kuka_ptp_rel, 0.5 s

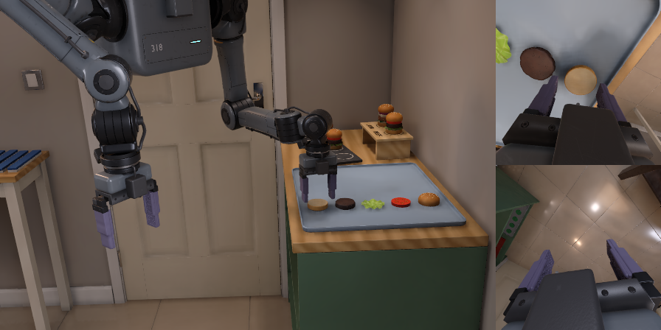R joints -46 123 10 122 -44 0 138, 353 -402 1046, 0 0 -100, 0 -100 0, 94. L joints -8 8 -17 108 36 -100 -55, 369 217 901, 0 0 -100, -62 -78 0, 69. Torso joints 584. Base. Camera 1095 -907 1460, -62 71 -33, 76 64 -6

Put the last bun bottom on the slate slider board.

R: PTP_REL {A1 0.12, A2 -0.06, A3 -0.10, A4 -0.01, A5 -0.05, A6 0.02, A7 -0.08}
L: PTP_REL {A1 -0.06, A2 -0.85, A3 0.01, A4 -1.39, A5 -0.13, A6 1.40, A7 -0.14}
L: GRIP(65.5)
